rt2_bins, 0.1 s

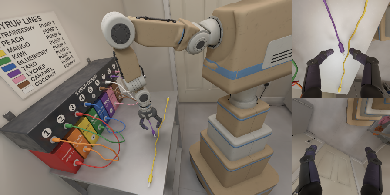R 272 -345 285, 0 0 -100, 0 100 0, 126, tips 0 -74 146, 0 74 147. L 35 531 53, 6 -2 -100, -28 -96 0, 41, tips 0 29 146, 0 -28 147. Base. Camera -477 569 609, 82 -8 -57, -25 -94 -22

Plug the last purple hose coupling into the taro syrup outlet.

0 128 128 128 128 128 128 0 128 128 128 128 128 128 128 128 128 128 128 128 171 128 128 128 128 128 128 128 128 128
